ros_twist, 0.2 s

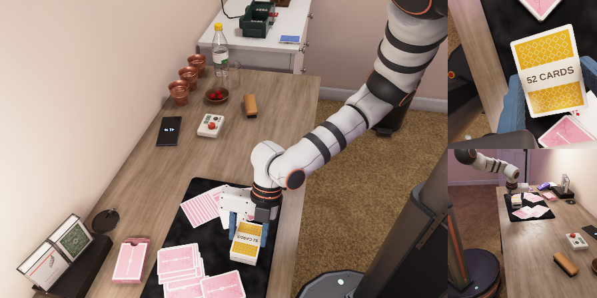R 269 -228 54, 26 26 -93, 71 -70 0, 63. Camera 489 78 731, -30 -64 -70, -87 48 -6

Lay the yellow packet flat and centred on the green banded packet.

twist: {linear: {x: -0.001, y: 0.000, z: -0.027}, angular: {x: 0.00, y: 0.00, z: 0.00}}
gripper: {position: 0.053}
